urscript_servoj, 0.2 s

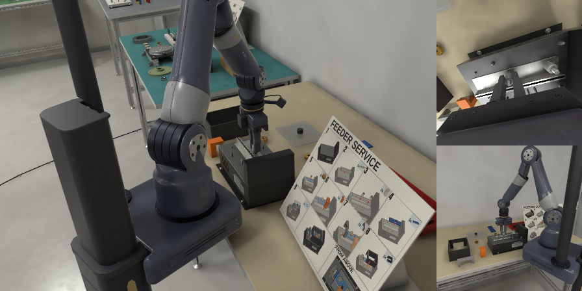R joints -15 32 111 0 36 38, 393 90 950, 0 0 -100, -39 -92 0, 17. Torso joints 582. Base. Camera -449 -792 1629, 54 69 -48, 75 -66 -10
servoj([-0.2610, 0.5576, 1.9460, 0.0043, 0.6338, 0.6593])
rq_move(216)
set_torso([0.582])
set_base([0.000, 0.000, 0.0000])

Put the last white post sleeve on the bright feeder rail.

servoj([-0.2610, 0.5725, 1.9477, 0.0040, 0.6180, 0.6595])
rq_move(255)
set_base([0.000, 0.000, 0.0002])
